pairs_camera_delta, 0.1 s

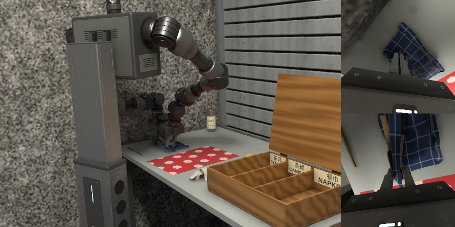R -3 165 2115, -16 90 42, 87 -8 49, 26. L -64 118 2285, 8 97 24, 90 3 -44, 2. Base. Camera 639, -6 -98 -21

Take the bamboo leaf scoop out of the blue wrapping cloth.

R: position x=+0 y=+0 z=-1 rotation rx=+0.1 ry=+0.3 rz=+0.1 grip=-26 | L: position x=+6 y=+5 z=+0 rotation rx=+0.3 ry=+0.0 rz=-0.1 grip=-2 | base forward=+0 left=+0 turn_left=+0.0
